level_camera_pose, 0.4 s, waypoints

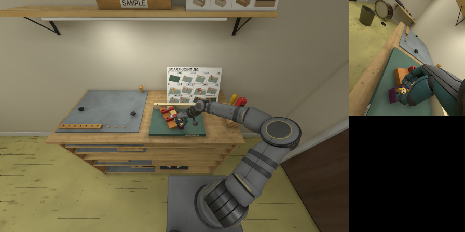R 45 597 460, 0 100 0, -92 0 40, 24, tips 13 20 105, 20 56 105, 5 56 106. Base. Head 0 49. Camera 1544, 0 75 66, 100 0 0
R511649365500600500408500540024t500500500i500500500m500500500 B500500500 E500500

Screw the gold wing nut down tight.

R511649365500600499428501570021t500503499
